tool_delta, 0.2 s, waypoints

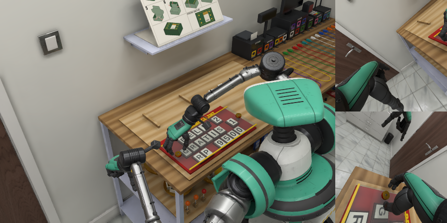R -3 989 1002, -1 100 0, -93 -1 -36, 42, tips 15 18 124, 23 75 125, 6 75 125, -10 41 64, -21 39 59. L -193 916 793, 0 100 -1, 63 0 -77, 72, tips 15 12 123, 15 -106 124, 6 -44 74, -10 -40 66, -21 -39 60. Base. Camera 1898, -3 62 79, 100 5 0

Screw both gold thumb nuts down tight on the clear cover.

R500500492500500502501t500499500i500500500m500500500r500499501l500500501 L500500500500500500499t500500500i500500500m500500499r500500500l501500499 B500501500
